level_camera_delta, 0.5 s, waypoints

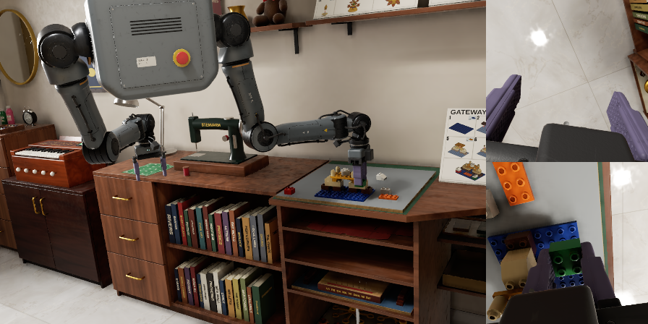R 371 520 1629, 0 100 0, -55 0 -84, 30. L -408 479 1808, 0 100 0, 93 0 36, 94. Base. Camera 1367, -2 25 97, 100 9 0

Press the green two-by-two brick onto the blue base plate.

R500536500500500500470 L500500500500500500500 B500500500
